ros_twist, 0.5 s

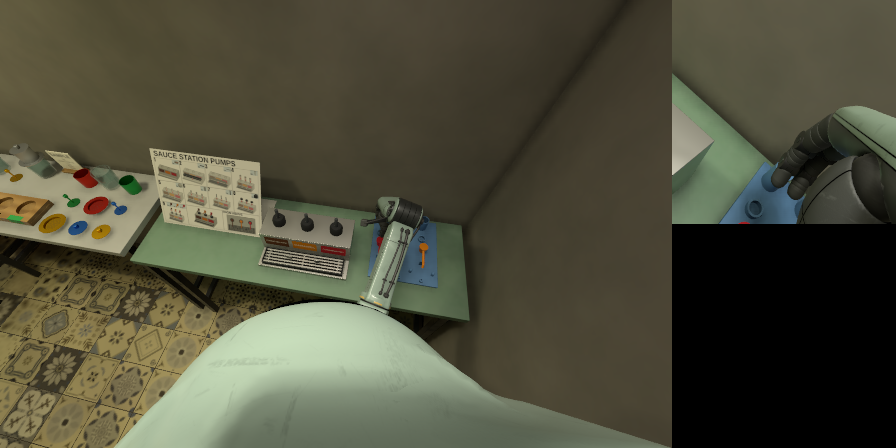R 599 -241 156, -1 0 -100, 98 -18 -1, 45, tips 19 25 149, 31 88 150, 8 89 150, -13 49 80. Base. Head -8 56. Camera 100 -10 945, 55 -8 -83, -14 -99 0

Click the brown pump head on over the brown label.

twist: {linear: {x: -0.025, y: -0.134, z: -0.092}, angular: {x: 0.00, y: 0.00, z: 0.92}}
gripper: {position: 0.045}
thumb: {thumb_x: 0.000, thumb_y: 0.000, thumb_z: 0.000}
index: {index_x: 0.000, index_y: 0.000, index_z: 0.000}
middle: {middle_x: 0.000, middle_y: 0.000, middle_z: 0.000}
ring: {ring_x: 0.000, ring_y: 0.000, ring_z: 0.000}
cmd_vel: {linear: {x: 0.000, y: 0.000}, angular: {z: 0.000}}
head: {pan: 0.00, tilt: 0.00}
